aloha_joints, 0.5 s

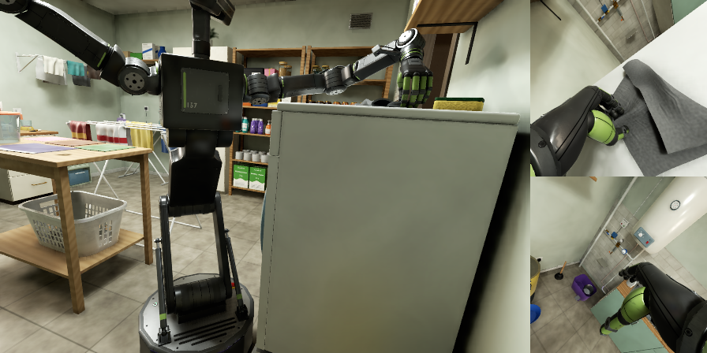R joints 156 60 -87 104 91 -115 55, 335 -329 1435, 23 -7 -97, 91 -33 25, 96, tips 15 -12 123, 21 106 124, 4 106 125, -13 107 122, -28 104 102. L joints 118 72 -98 63 116 -84 -45, 489 502 1188, 1 0 -100, -78 63 -1, 23, tips 15 -26 124, 21 -64 126, 4 -65 126, -13 -61 122, -30 -64 111. Torso joints 470. Camera 1027 -208 1135, -87 43 -24, 43 90 6
[2.061, 1.250, -1.715, 1.099, 2.031, -1.463, -0.786, 0.24, 0.015, -0.026, 0.124, 0.021, -0.064, 0.126, 0.004, -0.065, 0.126, -0.013, -0.061, 0.122, -0.030, -0.064, 0.111, 2.728, 1.052, -1.526, 1.823, 1.593, -2.001, 0.965, 1.00, 0.015, -0.012, 0.123, 0.021, 0.106, 0.124, 0.004, 0.106, 0.125, -0.013, 0.107, 0.122, -0.028, 0.104, 0.102, 0.470]

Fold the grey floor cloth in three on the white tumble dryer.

[2.059, 1.249, -1.715, 1.098, 2.031, -1.462, -0.787, 0.61, 0.015, -0.012, 0.124, 0.021, -0.084, 0.125, 0.004, -0.084, 0.124, -0.013, -0.079, 0.122, -0.028, -0.081, 0.110, 2.728, 1.052, -1.526, 1.823, 1.593, -2.001, 0.965, 1.00, 0.015, -0.012, 0.123, 0.021, 0.106, 0.124, 0.004, 0.106, 0.125, -0.013, 0.107, 0.122, -0.028, 0.104, 0.102, 0.470]
